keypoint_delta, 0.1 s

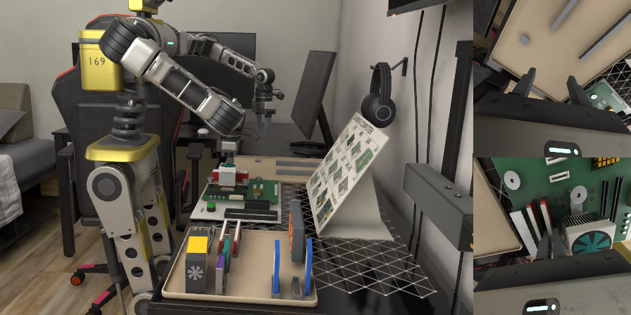R -12 413 1396, 0 100 0, -9 0 -100, 5. L 108 317 1655, 0 100 0, 40 0 -92, 62. Base. Camera 1228, 1 25 97, 100 -2 0

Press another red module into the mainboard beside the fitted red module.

R500504500499501495500501505 L500500500 B500500500
